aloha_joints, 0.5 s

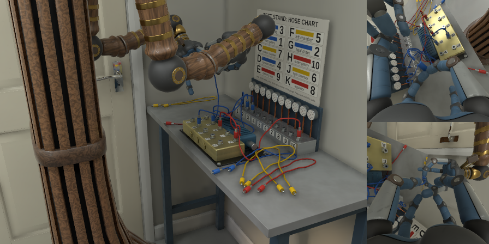R joints 5 4 -22 103 58 -97 -30, 486 114 1132, -21 80 -56, 59 56 58, 52, tips 0 -36 179, 36 0 179, 0 36 179, -36 0 179. L joints -4 -13 22 113 50 -100 7, 468 189 1051, 18 -68 -71, -97 -25 0, 0, tips 0 9 162, 116 0 177, 0 -9 162, -115 0 177. Torso joints 677. Camera -202 -1204 1485, 35 86 -38, 92 -39 -3
[-0.064, -0.220, 0.379, 1.980, 0.878, -1.739, 0.118, 0.00, 0.000, 0.009, 0.162, 0.116, 0.000, 0.177, 0.000, -0.009, 0.162, -0.115, 0.000, 0.177, 0.087, 0.077, -0.381, 1.793, 1.018, -1.697, -0.516, 0.27, 0.000, -0.036, 0.179, 0.036, 0.000, 0.179, 0.000, 0.036, 0.179, -0.036, 0.000, 0.179, 0.677]

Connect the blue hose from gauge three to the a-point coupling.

[-0.064, -0.220, 0.379, 1.977, 0.881, -1.738, 0.117, 0.00, 0.000, -0.008, 0.147, 0.116, 0.000, 0.177, 0.000, 0.017, 0.138, -0.116, 0.000, 0.177, 0.059, 0.068, -0.401, 1.746, 0.999, -1.625, -0.537, 0.27, 0.000, -0.036, 0.179, 0.036, 0.000, 0.178, 0.000, 0.036, 0.179, -0.036, 0.000, 0.179, 0.677]
